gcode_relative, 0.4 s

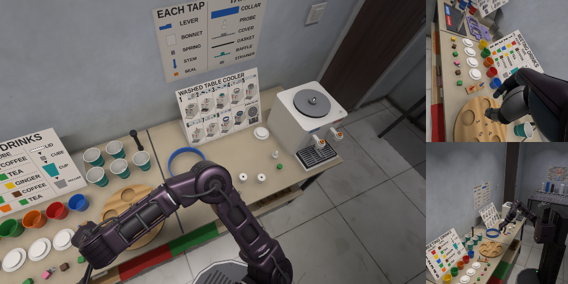R 495 76 302, 0 0 -100, 97 23 0, 12, tips 12 22 105, 13 56 105, 6 37 63, -8 34 56, -18 33 50. Base. Camera 192 -41 988, 30 -44 -85, -80 -60 2

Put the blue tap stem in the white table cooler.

G91 G1 X-0.4 Y-0.4 Z0.2 A0.0 B0.0 C0.0 S11.9
M100 (base) 39.4 51.9 -0.9
